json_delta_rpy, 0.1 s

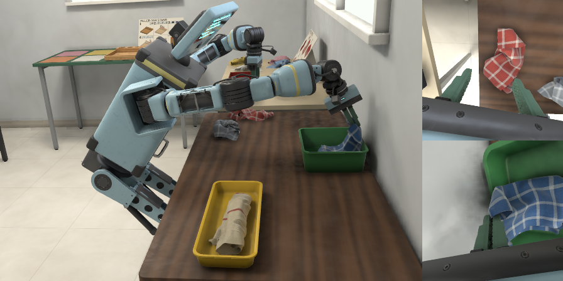R 777 -271 138, 47 0 -88, -88 1 -47, 3. L 436 284 161, 1 0 -100, -19 -98 0, 70. Base. Camera 475 -1737 645, -12 93 -35, 99 11 -6

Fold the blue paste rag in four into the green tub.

{"right": {"position": {"x": -0.5, "y": 0.3, "z": 0.0}}}
